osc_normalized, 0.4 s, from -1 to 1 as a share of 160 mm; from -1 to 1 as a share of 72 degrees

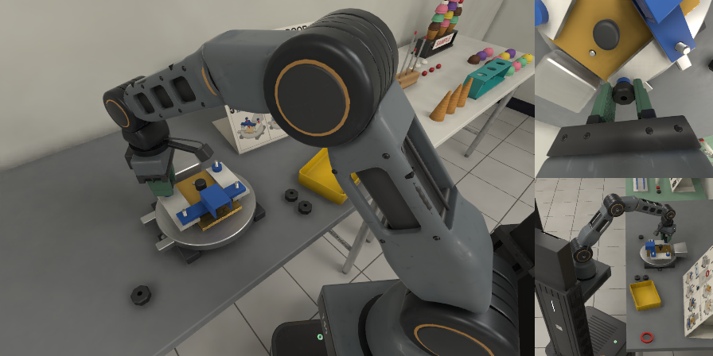R 483 -311 100, 0 0 -100, 0 100 0, 30. Base. Camera 311 108 529, -8 -70 -71, -100 9 2

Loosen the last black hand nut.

[-0.001, -0.003, 0.002, 0.001, -0.001, 0.702, 1.00, 0.000, 0.000, 0.000]
